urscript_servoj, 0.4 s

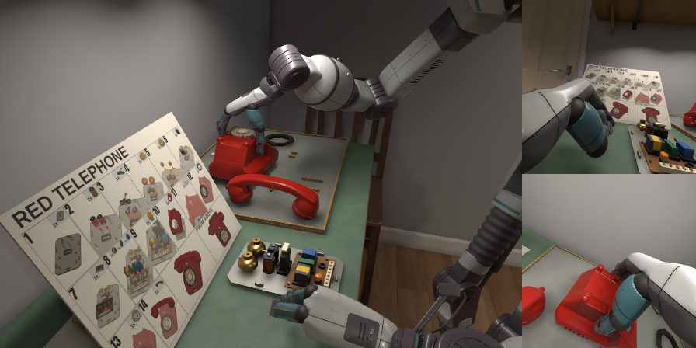R joints 28 39 -10 115 8 -96 60, 637 -425 104, 3 -2 -100, 71 -70 4, 89, tips 22 2 154, 30 111 155, 6 112 154. L joints 34 38 -35 87 138 -21 -59, 728 122 56, 25 -82 -52, -81 11 -57, 0, tips 29 -54 100, 26 -59 153, 8 -54 93. Torso joints 523. Base. Camera 924 523 503, -31 -84 -44, -94 34 1
servoj([0.4812, 0.6841, -0.1816, 2.0057, 0.1413, -1.6701, 1.0549]) # right
rq_move(65) # right
set_thumb([0.022, 0.002, 0.154]) # right
set_index([0.030, 0.111, 0.155]) # right
set_middle([0.006, 0.112, 0.154]) # right
servoj([0.5997, 0.6667, -0.6128, 1.5225, 2.4147, -0.3711, -1.0346]) # left
rq_move(255) # left
set_thumb([0.029, -0.054, 0.100]) # left
set_index([0.026, -0.059, 0.153]) # left
set_middle([0.008, -0.054, 0.093]) # left
set_torso([0.523])
set_base([0.000, 0.000, 0.0000])

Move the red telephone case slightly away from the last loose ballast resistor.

servoj([0.5559, 0.6144, -0.2021, 1.8933, 0.0250, -1.7577, 1.1638]) # right
rq_move(96) # right
set_thumb([0.024, 0.045, 0.150]) # right
set_index([0.030, 0.084, 0.153]) # right
set_middle([0.006, 0.096, 0.152]) # right
servoj([0.5983, 0.6678, -0.6120, 1.5251, 2.4149, -0.3705, -1.0348]) # left
set_thumb([0.030, -0.055, 0.100]) # left
set_index([0.026, -0.060, 0.154]) # left
set_base([0.000, 0.000, -0.0001])
